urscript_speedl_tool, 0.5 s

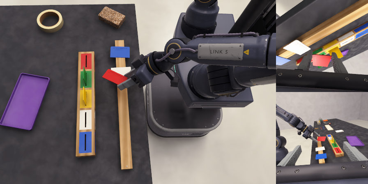R -46 538 684, -2 7 -100, -100 3 2, 110. L 0 670 320, -66 74 -8, -34 -39 -85, 49. Camera 764, 6 92 39, 100 -6 0

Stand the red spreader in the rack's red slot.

speedl(in_tool([0.000, 0.000, 0.000, 0.00, 0.00, 0.00]), a=5) # right
rq_move(0) # right
speedl(in_tool([-0.119, -0.015, 0.019, -0.38, -0.19, 1.78]), a=5) # left
rq_move(155) # left
